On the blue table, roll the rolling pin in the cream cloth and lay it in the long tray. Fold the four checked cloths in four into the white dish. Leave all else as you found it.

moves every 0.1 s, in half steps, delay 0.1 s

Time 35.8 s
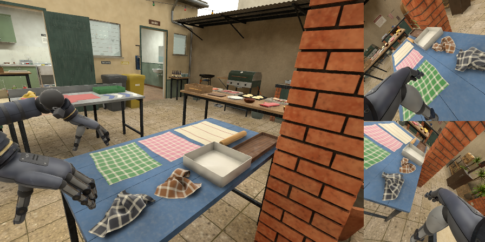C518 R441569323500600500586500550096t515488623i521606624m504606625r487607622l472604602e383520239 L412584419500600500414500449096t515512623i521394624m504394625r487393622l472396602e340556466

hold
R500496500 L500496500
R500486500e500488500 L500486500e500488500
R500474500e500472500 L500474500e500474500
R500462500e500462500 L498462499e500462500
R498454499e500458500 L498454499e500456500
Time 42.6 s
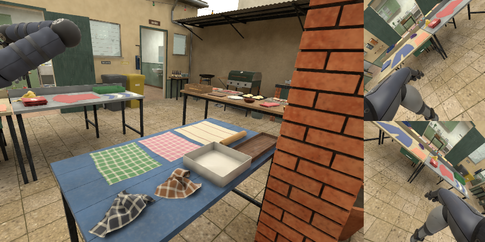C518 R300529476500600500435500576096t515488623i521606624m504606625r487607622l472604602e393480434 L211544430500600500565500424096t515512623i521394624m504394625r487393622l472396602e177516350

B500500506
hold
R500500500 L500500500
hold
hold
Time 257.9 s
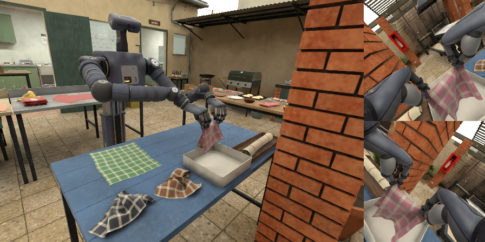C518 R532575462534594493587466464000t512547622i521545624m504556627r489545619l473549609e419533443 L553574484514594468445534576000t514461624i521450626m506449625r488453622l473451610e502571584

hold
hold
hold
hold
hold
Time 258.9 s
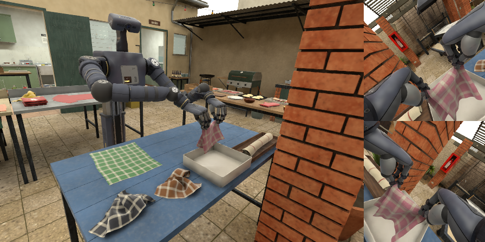C518 R532575462534594493587466464000t512547622i521545624m504556627r489545619l473549609e419533443 L552574484514594468445534576000t514461624i521450626m506449625r488453622l473451610e502571584

hold
hold
hold
hold
hold
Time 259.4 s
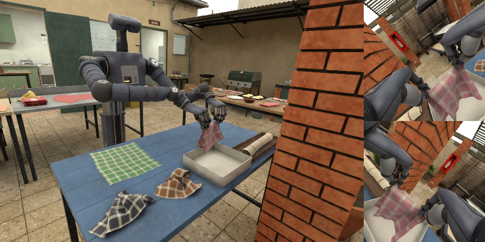C518 R532575462534594493587466464000t512547622i521545624m504556627r489545619l473549609e419533443 L552574484514594468445534576000t514461624i521450626m506449625r488453622l473451610e502571584

hold
hold
hold
hold
hold
hold
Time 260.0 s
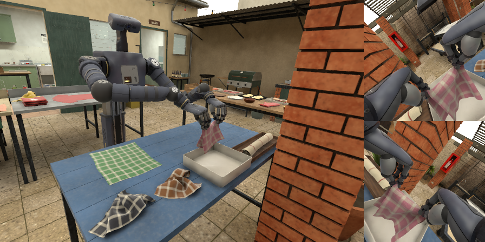C518 R532575462534594493587466464000t512547622i521544624m504556627r489545619l473549609e419533443 L553574484514594468445534576000t514461624i521449626m506449625r488453622l473451610e502571584

hold
hold
hold
hold
hold
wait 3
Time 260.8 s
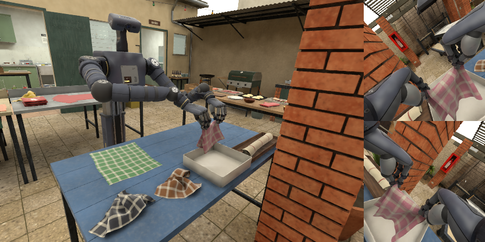C518 R532575462534594493587466464000t512547622i521544624m504556627r489545619l473549609e419533443 L552574484514594468445534576000t514461624i521450626m506449625r488453622l473451610e502571584

hold
hold
hold
hold
hold
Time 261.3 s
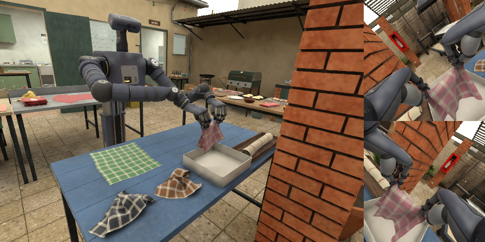C518 R532575462534594493587466464000t512547622i521544624m504556627r489545619l473549609e419533443 L552574484514594468445534576000t514461624i521450626m506449625r488453622l473451610e502571584

hold
hold
hold
hold
hold
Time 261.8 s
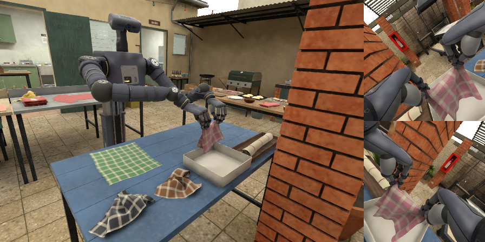C518 R532575462534594493587466464000t512547622i521544624m504556627r489545619l473549609e419533443 L553574484514594468445534576000t514461624i521449626m506449625r488453622l473451610e502571584

hold
hold
hold
hold
R502498496 L503500497
R505498493 L505500493
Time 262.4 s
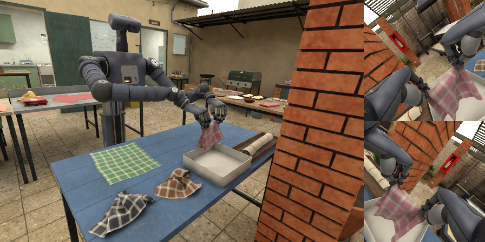C518 R532575462534594493587466464000t512547622i521544624m504556627r489545619l473549609e419533443 L553574484514594468445534576000t513461624i521450626m506449625r488453622l473451610e502571584

R511500489498500499500 L509500489498500499500
R516502483497500497500 L516500483497500497500
R521502476497500497500 L521502476497500497500
R524502473497500497500 L525502472495500496500
R525504472496502494500 L526504470495500496500
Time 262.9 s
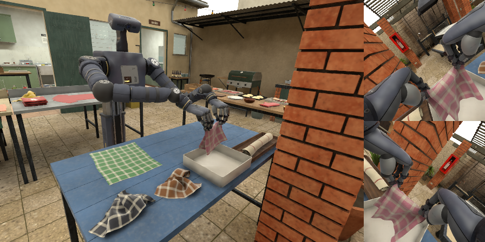C518 R536575457536593491586464465000t512547622i521544624m504556627r489545619l473549609e421533445 L557575479515593466445536575000t513461624i521450626m506449625r488453622l473451610e503569580

R525506472496502494500 L525504472496500494500
R524506473495500496500 L524506473496500494500
R524506473495500496500 L524506473495502496500
R524508473495500496500 L524508473495500496500
R524508473495500496500e516500513 L524508473496500494500
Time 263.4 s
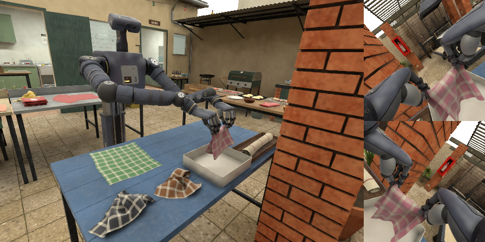C518 R543577449539591488584459466000t512547622i521544624m504556627r489545619l473549609e425535448 L564576471519591463448542574000t513461624i521450626m506449625r488453622l473451610e504565573

R522510474496502494500e514502513 L524510475496500494500
R521508476496502494500 L524510475495500496500
R522510474495500496500 L522510474495500496500
R524512475495500496500 L522510473
R524516473497502497500m500485492 L525516472497502497500
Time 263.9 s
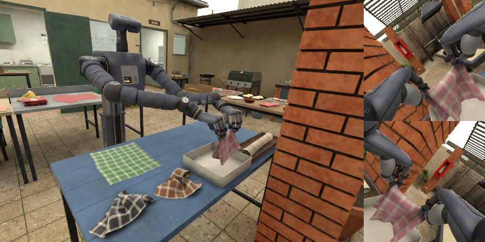C518 R550579441543589484582454467000t512547622i521544624m504556627r489545619l473549609e430536452 L571579464523588459450547573000t513461624i521450626m506449625r488453622l473451610e505560566

R524520473497502497500 L526518470495502496500
R524522473497502497500 L527522472495500496500
R522524474495502496500 L522524474497502497500
R518526479495502496500t509530482 L517526481497502497500
R513530486497500497500 L514528487497500497500
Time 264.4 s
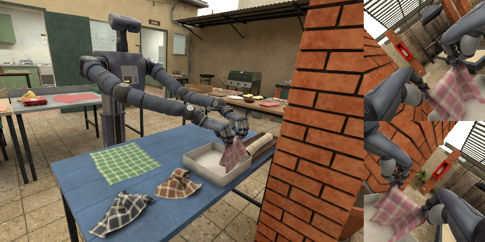C518 R556586433546587480580450467000t511551621i521543623m500556626r489545619l473549609e438538462 L578586455525586456453551572000t513461624i521450626m506449625r488453622l473451610e505550555

R504534495497500497500m505485493 L507534494497500497500
R497536501 L499536502
R493532506502502501500 L492534508503500499500
R489524511 L488526512504500502500
R482516521503500503500 L482516521503500503500
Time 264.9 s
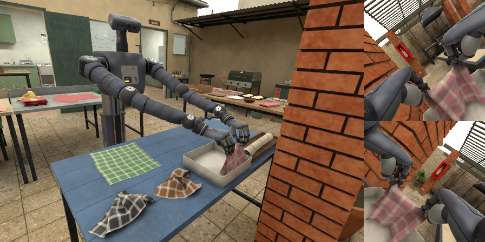C518 R556595434546586480580449467000t512551621i521543623m504557627r489545619l473549609e439544467 L577595456525586456453551572000t513461624i521450626m506449625r488453622l473451610e503549553

R474512526504500506500 L474512526504500506500e507552560
R470510529506500507500 L470514529506500507500
R470514529508500508500e474502469 L470514529506500507500
R476516525508500508500 L474516526508500508500
R480520522508500508500 L478520521508500508500
